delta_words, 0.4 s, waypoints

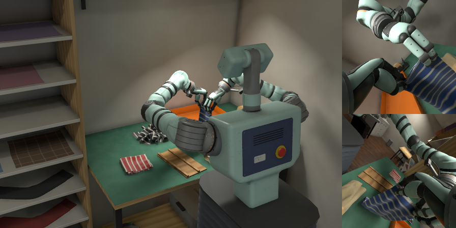R 214 800 1667, -14 99 -7, -87 -16 -47, 0, tips 13 47 102, 18 57 105, 3 55 104. L 176 802 1738, 19 98 10, -86 22 -47, 0, tips 12 -26 104, 19 -36 103, 4 -36 104. Base. Camera 1013, 1 44 90, 100 -2 0

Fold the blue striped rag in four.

R right 31 down 34 away 17 tipaway 1 tipright 2t501510496i499491498m500499499 L right 32 down 33 away 17 tipnear 1 tipleft 3t502486495i497507496m500502499 B500500500
